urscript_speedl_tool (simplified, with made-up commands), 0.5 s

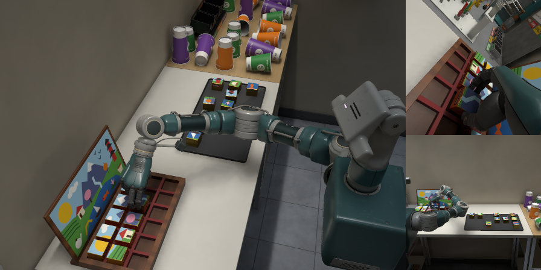R -188 958 806, -13 99 -6, -24 -9 -97, 41, tips 15 17 124, 24 74 125, 6 74 125, -10 43 56, -22 42 51. Base. Camera 1032, 0 66 75, 100 0 0

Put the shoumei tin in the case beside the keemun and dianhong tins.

speedl(in_tool([0.005, -0.008, 0.021, 0.01, 0.07, 0.00]), a=5)
rq_move(184)
set_thumb([0.000, 0.000, 0.000])
set_index([0.000, 0.000, 0.000])
set_middle([0.000, 0.000, 0.000])
set_ring([0.000, 0.000, 0.000])
set_little([0.000, 0.000, 0.000])
set_base([0.000, 0.000, 0.000])
